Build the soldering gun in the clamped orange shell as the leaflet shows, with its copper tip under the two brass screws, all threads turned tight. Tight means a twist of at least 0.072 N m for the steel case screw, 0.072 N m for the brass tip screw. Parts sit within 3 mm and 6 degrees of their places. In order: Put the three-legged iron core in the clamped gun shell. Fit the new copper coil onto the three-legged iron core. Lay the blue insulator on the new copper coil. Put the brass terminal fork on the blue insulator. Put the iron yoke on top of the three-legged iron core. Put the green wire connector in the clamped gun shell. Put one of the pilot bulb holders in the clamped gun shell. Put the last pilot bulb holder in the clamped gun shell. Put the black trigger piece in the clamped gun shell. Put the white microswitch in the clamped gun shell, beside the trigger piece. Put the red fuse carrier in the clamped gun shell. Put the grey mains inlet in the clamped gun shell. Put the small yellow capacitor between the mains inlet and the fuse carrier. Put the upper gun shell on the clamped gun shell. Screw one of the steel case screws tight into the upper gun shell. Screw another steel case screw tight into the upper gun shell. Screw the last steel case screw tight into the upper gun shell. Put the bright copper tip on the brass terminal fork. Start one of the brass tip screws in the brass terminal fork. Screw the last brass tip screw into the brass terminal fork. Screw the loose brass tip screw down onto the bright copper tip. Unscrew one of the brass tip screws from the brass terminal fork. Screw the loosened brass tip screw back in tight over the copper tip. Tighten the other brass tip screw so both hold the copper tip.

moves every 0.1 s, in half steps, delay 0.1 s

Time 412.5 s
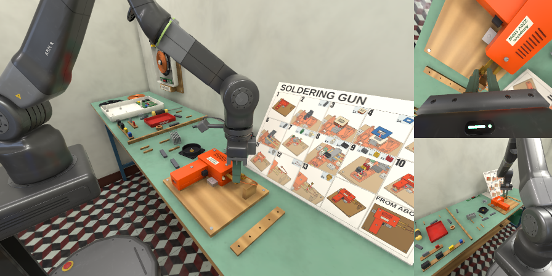C528 R517590353500600500516500599014e456464367

hold
hold
R497498500500544500500
R497498500500588500500
R497498500501606498500
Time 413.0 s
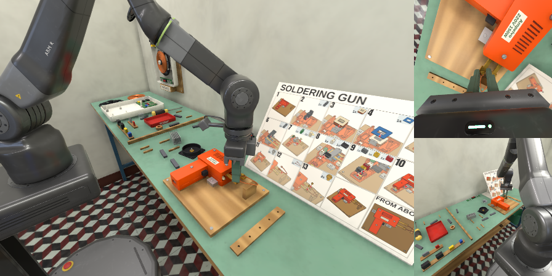C528 R517590354500600500546500589014e456464367

R497498500500606500500
R497498500500606500500
R497500500500606500500
R497498500500606500500
